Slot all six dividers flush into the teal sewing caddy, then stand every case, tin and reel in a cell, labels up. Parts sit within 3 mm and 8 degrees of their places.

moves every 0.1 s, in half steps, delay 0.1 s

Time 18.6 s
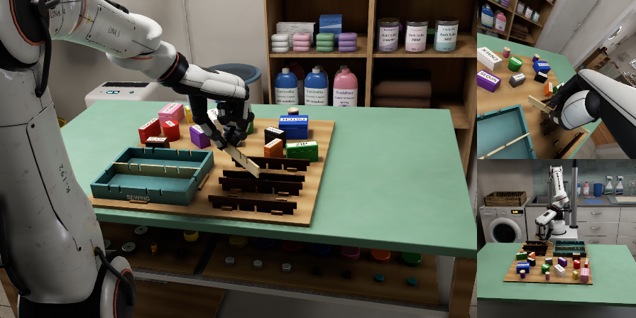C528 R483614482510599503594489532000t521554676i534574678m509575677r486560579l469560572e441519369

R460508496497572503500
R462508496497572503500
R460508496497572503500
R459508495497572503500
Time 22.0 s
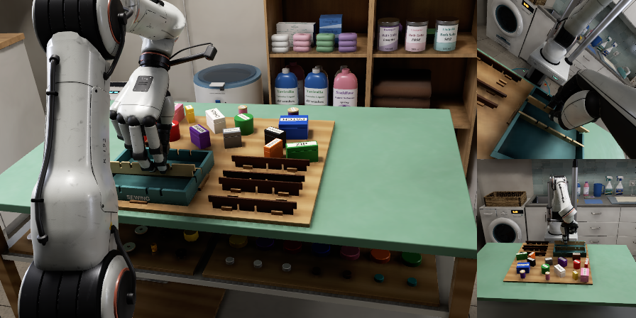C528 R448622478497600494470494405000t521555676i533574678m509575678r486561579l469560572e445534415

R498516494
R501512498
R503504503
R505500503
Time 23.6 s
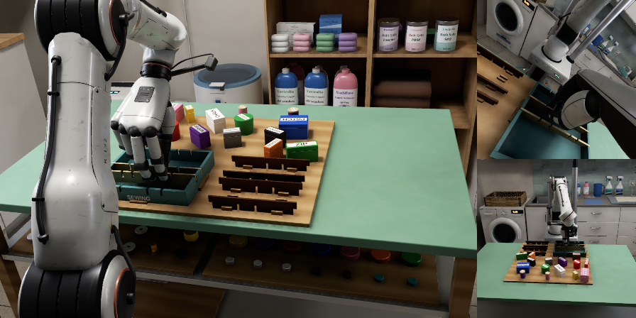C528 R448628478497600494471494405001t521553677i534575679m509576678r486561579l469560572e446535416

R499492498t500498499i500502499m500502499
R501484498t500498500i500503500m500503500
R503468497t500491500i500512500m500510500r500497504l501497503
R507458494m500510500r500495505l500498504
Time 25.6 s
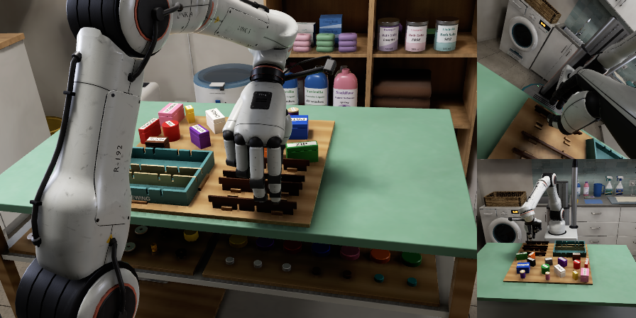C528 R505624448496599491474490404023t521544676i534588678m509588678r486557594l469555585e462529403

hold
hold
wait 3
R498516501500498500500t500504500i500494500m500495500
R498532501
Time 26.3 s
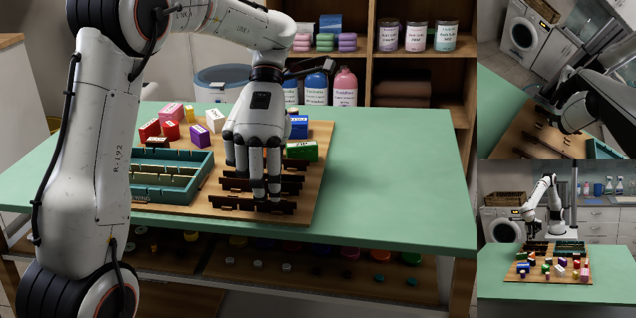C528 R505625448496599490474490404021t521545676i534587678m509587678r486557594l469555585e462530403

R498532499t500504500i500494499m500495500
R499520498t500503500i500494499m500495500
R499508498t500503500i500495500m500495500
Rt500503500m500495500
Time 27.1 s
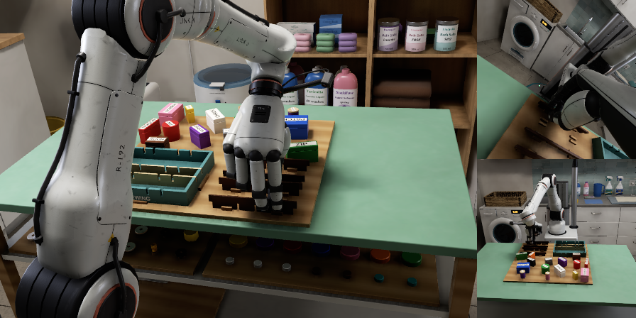C528 R505631448496599490475490404002t521553677i534575679m510575678r486557594l469555585e463531404

R499478498t501510496i498496497m499496497r500501497l501501497
R499460498t502517494i498493497m499493496r500500496l501501496
R498442501500498500500t502517494i498492497m499492496r500500496l501501496
R491438506500492500500r500500496l501501496
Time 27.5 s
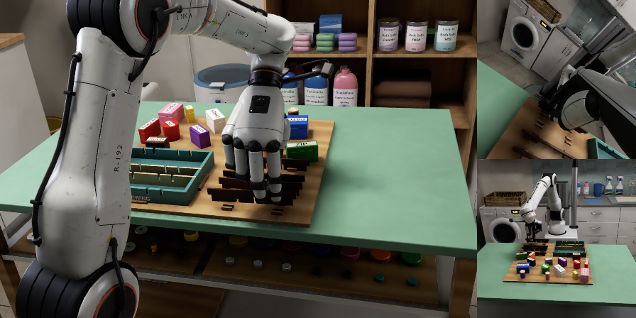C528 R505623448496599490475490404000t521555676i534575678m509575677r486557590l470556581e461529402

R473454524500476500500i498491497m499492496r499500496l501501497
R455476541500458500500r499501496l500501497
R440492556500444500500r500501496l500500497
R434500561500438500500r500501496l500501497
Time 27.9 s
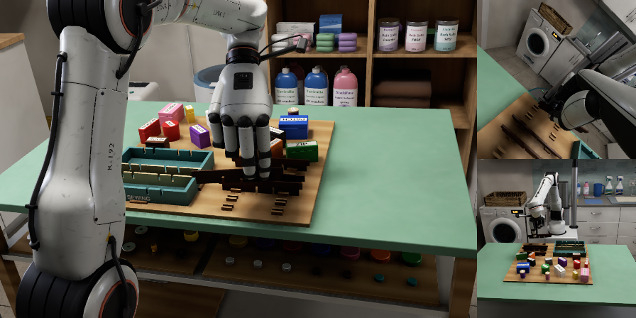C528 R498616455498600490498490400000t521555676i534574678m508575677r486558585l470558577e457528402

R430502564500434500500
R430502564502434499500r499501497l500501497
R432502562502436499500
R432504562502434501500r500502498l500501498
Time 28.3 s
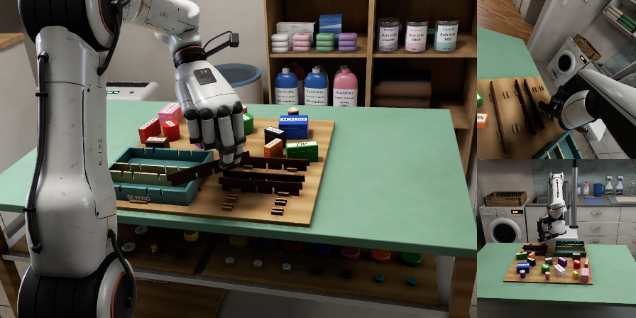C528 R483617469503599490546490412000t521555676i534574678m508575677r486558581l469559574e448528404

R432504562502434501500
R432502564502434501500
R434502561504436501500r499502499
R439502558505440503500
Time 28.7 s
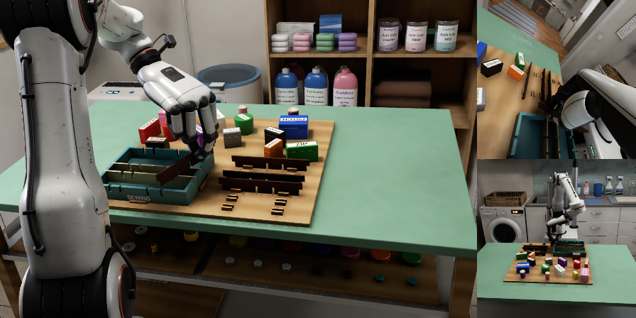C528 R468618484507599492583490445000t521555676i534574678m508575677r486560580l469559572e440527404

R454500544503454503500
R470498529502468501500
R487498512502484501500
hold
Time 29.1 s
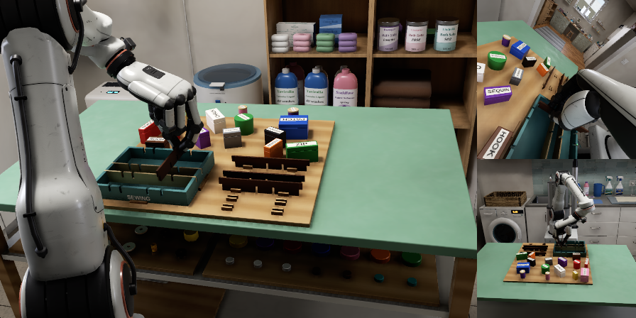C528 R459618493508600495596490474000t521555676i534574678m508575677r485561579l469559572e435527402

R502498499
R501498498502500501500
hold
hold
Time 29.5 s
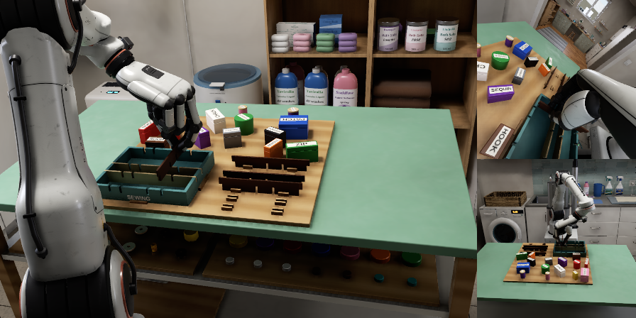C528 R459618493508600496596492474000t521555676i534574678m508575677r485561579l469559572e436526401

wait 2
R504498499
hold
R503498497
hold
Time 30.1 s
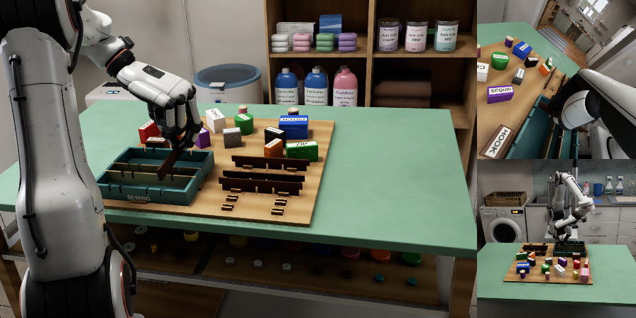C528 R459618493508600496596492474000t521555676i534574678m508575677r485561579l469559572e436526401

hold
hold
R501512498504500499500
R503522497508498498500
R501520496
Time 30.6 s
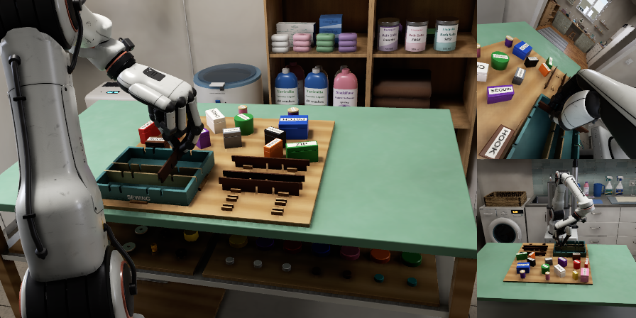C528 R460621493509600499596491474000t521555676i534574678m508575677r485561579l469559572e436526400

R501510496t501516495i497491496
R501506496
R500508494
R498512494
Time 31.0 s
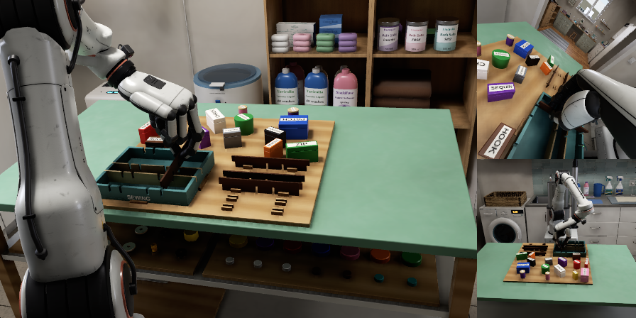C528 R459623492509600499596491474000t521554676i533574678m508575677r485561579l469559572e436526400

R497516497
R501514498
R507506496
R508502498
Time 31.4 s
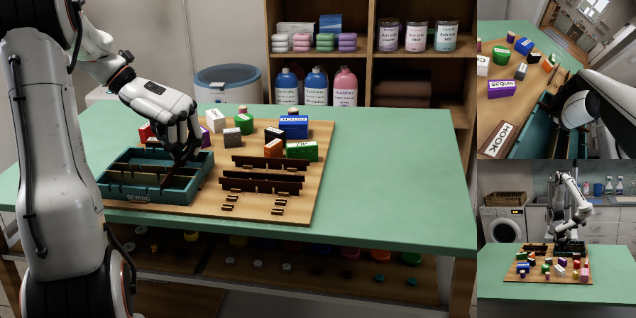C528 R460626492509600499596491474000t521554676i533574678m508574677r485561579l469559572e436526401

R504504501
R499502502m500493497
R494500502
R498502499
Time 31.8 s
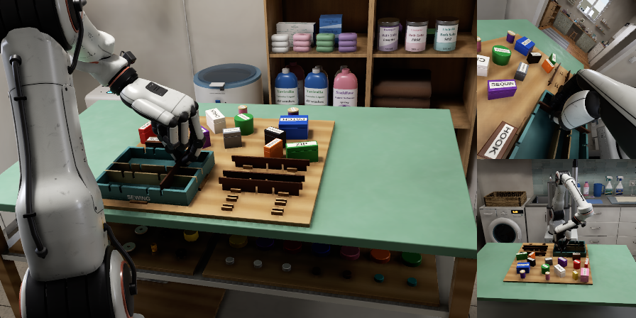C528 R459627493509600499596491474000t521555676i533574678m509575677r485561579l469559572e435527402

R503502495
hold
R501498496
hold
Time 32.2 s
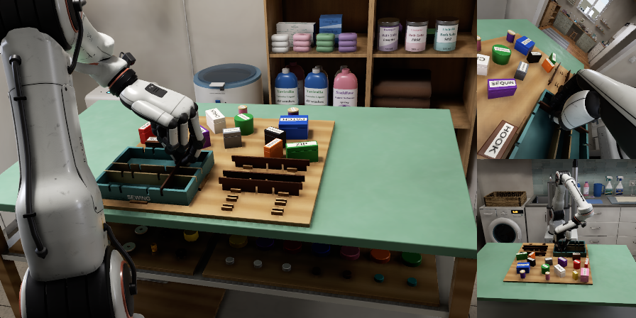C528 R459627492509600499596492474000t521554676i533574678m509575677r485561579l469559572e435526401

hold
R501504498t500512496i499493498m500495498
R501508498t500504499i500498499m500498499
Rt500499500i500501500m500501500
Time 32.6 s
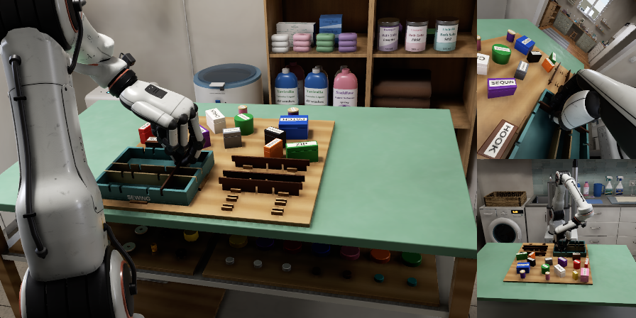C528 R459628492509600499596491474000t521554676i533575678m509575678r485561579l469559572e435527402

R501498498t500499500
R501490498t500498500i499502500m500502500
R501484498t500498500i500502500m500502500
R501466498t500495500i500507500m500507500r500499502l500499502
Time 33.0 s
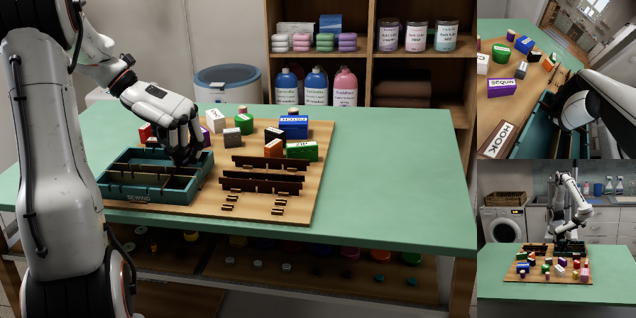C528 R459627492509600499596492474004t521551676i533577678m509577678r485561579l469559572e435526401

R503454497500496500500t500492500i500510500m500511500r500500505
R512466492500482500500t500495500i500509500r500499506l501497507
R525488487500466500500i501505500r501495506l501499504
R536500480500450500500r500496506l501498507
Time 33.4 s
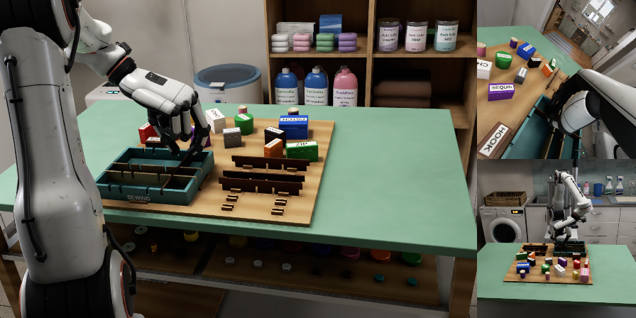C528 R461621492509600500598492484021t521545676i533587678m509587678r486560585l469557577e436525397

R543502476499436498500r500501505l501499506
R545502473499432498500r500501505l501498504
R544504471499432498500r500500503l501500502
R545506473501432498500r500499502
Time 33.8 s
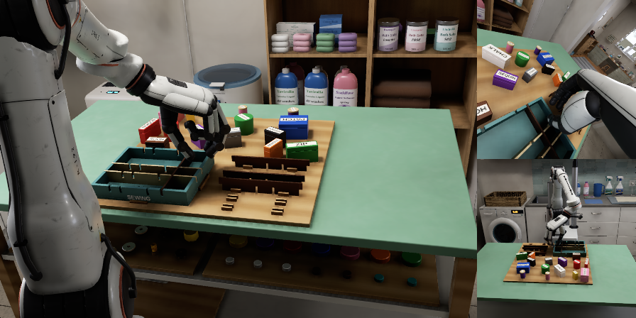C528 R472622486508600502593492537022t521545676i534588678m509588678r486558593l470555584e441519373

R545504475501432498500l500500501
R539504477502442499500r500500501l500500501
R532502481502454499500
R529502484501458498500
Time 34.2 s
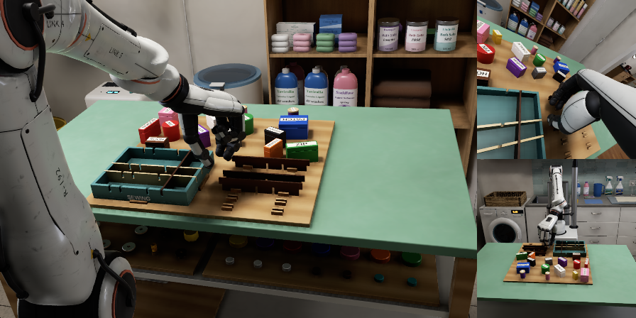C528 R480623482506600505567492573022t521545676i534588678m509588678r486557594l470555585e439519358

R524500487501466498500
R518500489502476499500
R516500491502480499500
R516502491500480500500
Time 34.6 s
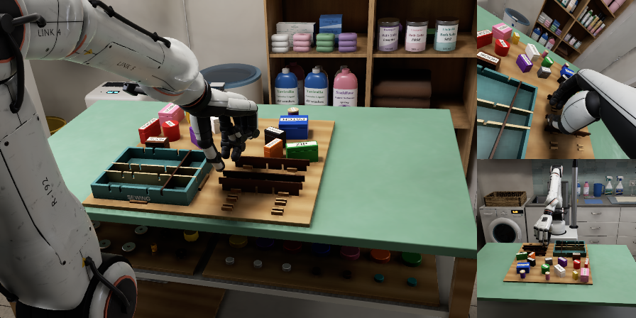C528 R484624480506600507550491586022t521545676i534588678m509588678r486557594l470555585e437520355

R514500492500480500500
R514500492500480500500
R514500492500480500500
R515500494502480499500
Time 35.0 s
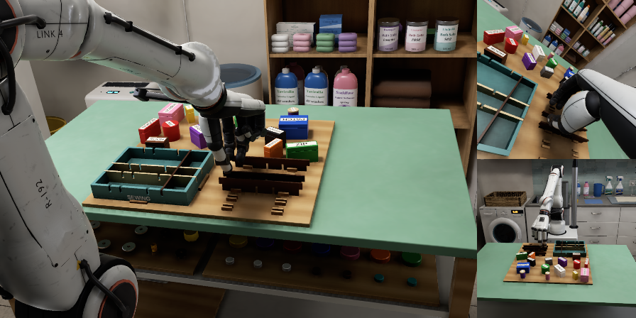C528 R486624479504600507537492592022t521545676i534588678m509588678r486557594l470555585e436520356

R514502492502480499500
R511502493500486500500
R506500498500494500500
R500498500
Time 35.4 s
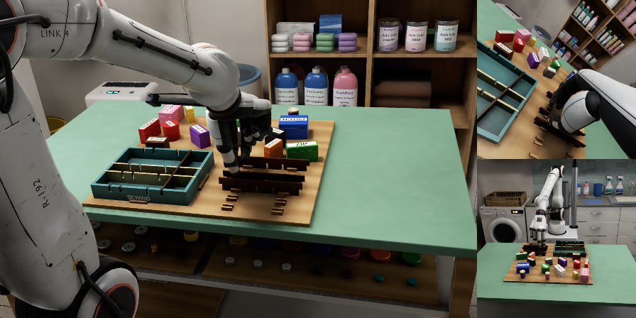C528 R489624478504600509526491596022t521545676i534588678m509588678r486557594l470555585e436520358

hold
hold
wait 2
R498500501
hold
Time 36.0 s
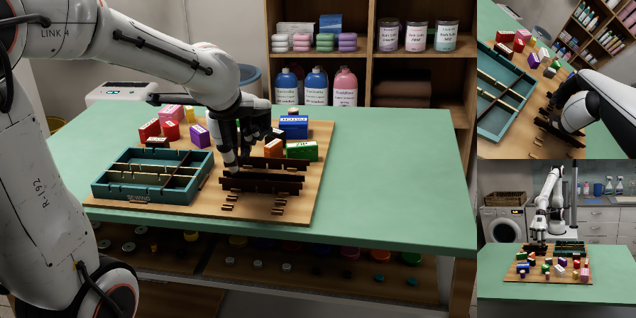C528 R489624478504600509526491596022t521545676i534588678m509588678r486557594l470555585e436520358

hold
R500502500
R502516499t500504500i500496500m500495500
R501530498500498500500
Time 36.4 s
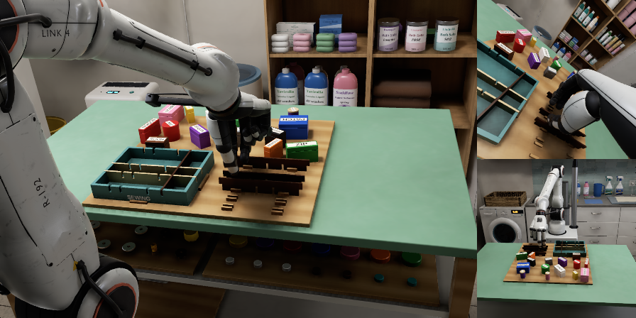C528 R489626478504600508526491596020t521546676i534587678m509587678r486557594l470555585e436520358

R501532498t500504500i500495500m500495500
R501522498t500504500i500495500m500495500
R500510500t500504500i500495500m500495500
Rt500504500i500495500m500495500
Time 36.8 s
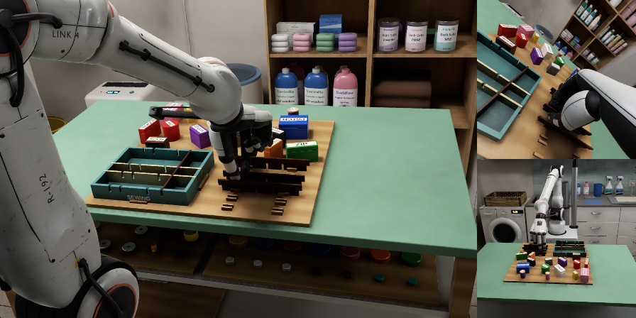C528 R489631478504600508525491596009t521551676i534581678m509581678r486557594l470555585e438519361

Rt500504500i500495500m500495500
Rt500504500i500495500m500495500
R501496498t500501500i499499500m500499500
R499494498t501507497i499497498m500498498r500500498l501500498
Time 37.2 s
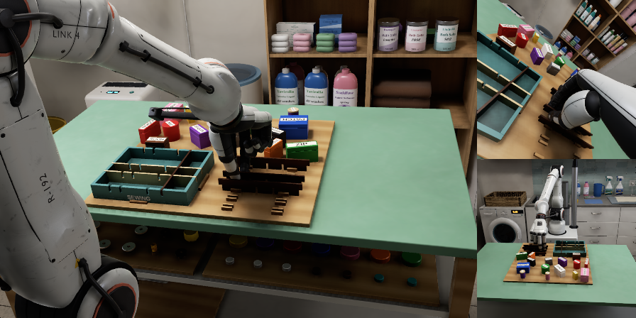C528 R489631478504600509525491596001t521553677i534576679m509576679r486557594l470555585e438519361

R500480500t502515495i498494497m499495496r500500496l501500496
R500462500t502518494i498492497m499492496r500500496
R496444499500494500500m499492496r500500496l501501496
R487434497500486500500i498491497m500491496r500500496l501501496
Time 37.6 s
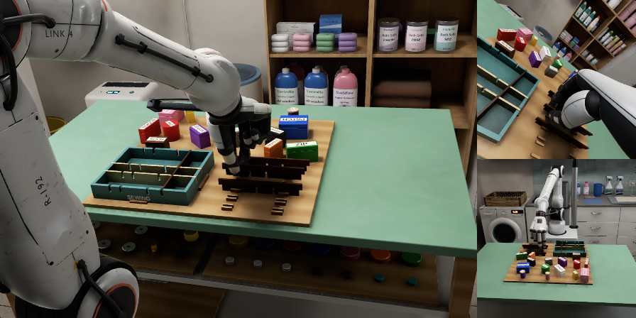C528 R488625478504600509524491597000t521556676i533576678m509576677r486557590l470556581e437519359

R474444495500472500500r500500496
R459460493498456501500r500501496l500501497
R448478493499444502500r500501496l500501497
R442494493499438502500
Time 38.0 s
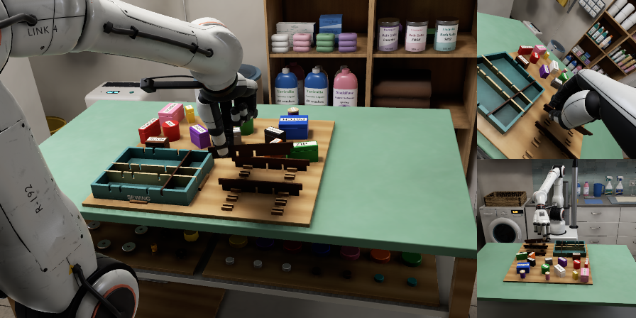C528 R480614476501600509493491599000t521556676i533576678m510576677r486558584l470557576e434520355

R440502493499436502500i498492497r499501496l500501497
R438504492499436502500
R440504492499436502500
R440506492499436504500r500502499l500501499
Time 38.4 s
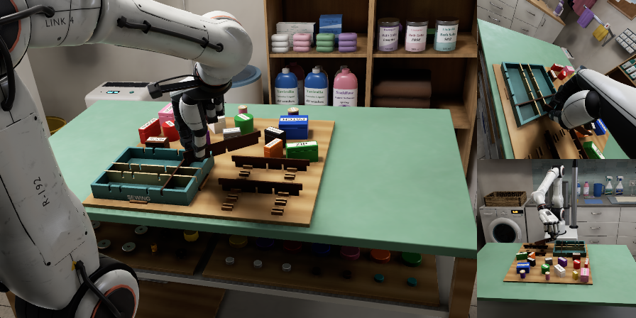C528 R466614475498600508448492585000t521556676i533576678m510576677r486558580l469558573e438519361

R440506493499436504500
R438506494497434503500
R438506494497436503500r499502499
R442506493499440502500
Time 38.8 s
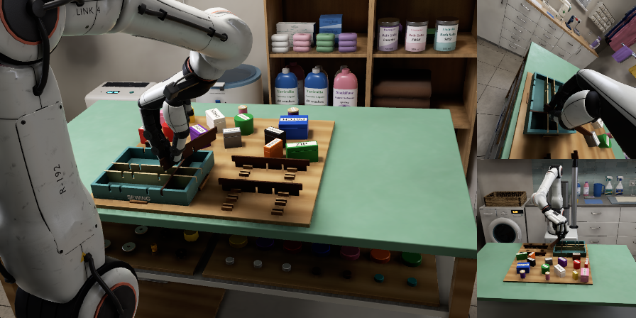C528 R455615473495600506417492556000t521556676i533576678m510576677r486560580l469559572e442519368

R452504492499450502500
R467502494497466503500
R483502498499482502500
hold
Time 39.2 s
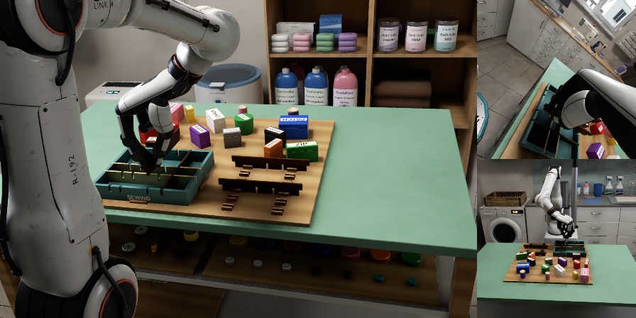C528 R446616472493600503404493527000t521556676i533576678m510576677r485561579l469559572e445520376

hold
R499500498499500502500
hold
hold
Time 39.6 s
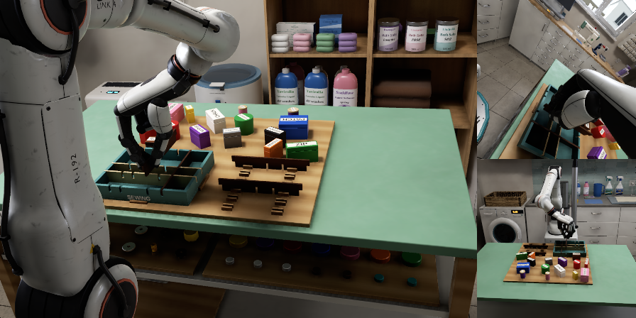C528 R445616472492600503404492526000t521556676i533576678m510576677r485561579l469559572e446520377

R501514498
R499534496499498498500
R499534496
R499518498
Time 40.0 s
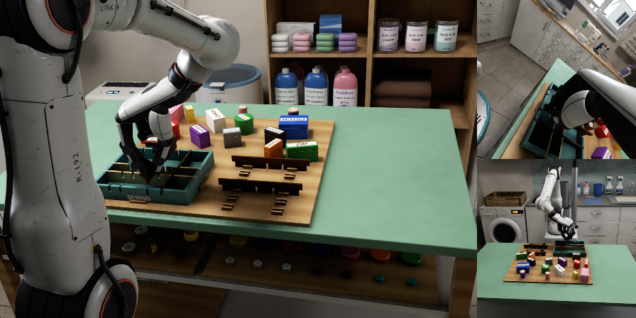C528 R445621472492600502403492525000t521556676i533576678m510576677r485561579l469559572e446520378

R502508499
R502508501
R501512502
R497516503
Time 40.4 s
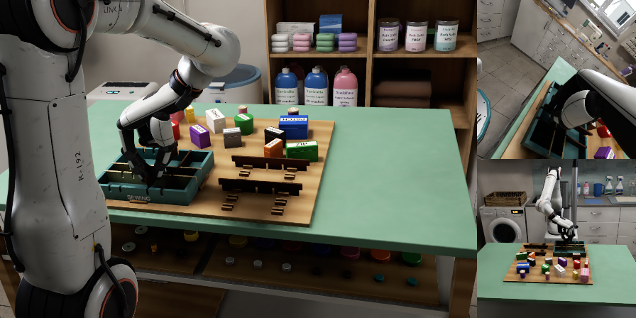C528 R445624472493600502403492525000t521556676i533576678m510576677r485561579l469559572e447520380

R500514500
R505506496
R507502494
R502502491
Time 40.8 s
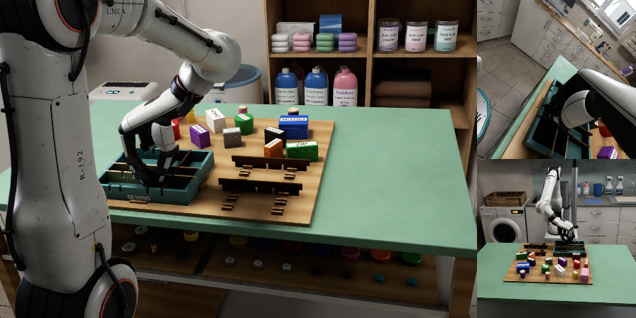C528 R445626472493600502403492525000t521556676i533576678m510576678r485561579l469559572e447520381

R496502495
R493502498
R496504499
R502504499
